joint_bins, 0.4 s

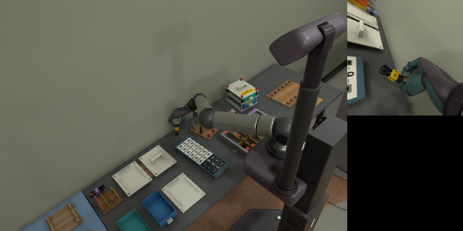R joints -21 99 -68 55 -41 -72 74, 738 72 71, 15 18 -97, 61 76 24, 23, tips 14 29 124, 24 67 125, 6 66 124, -10 41 59, -21 40 54. Torso joints 825. Base. Camera -333 789 1298, 62 -41 -66, -63 -77 -12

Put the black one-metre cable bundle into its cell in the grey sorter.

90 108 128 211 140 138 128 21 128 132 127 128 126 128 128 127 127 128 128 127 128 129 127 128 128 128 128
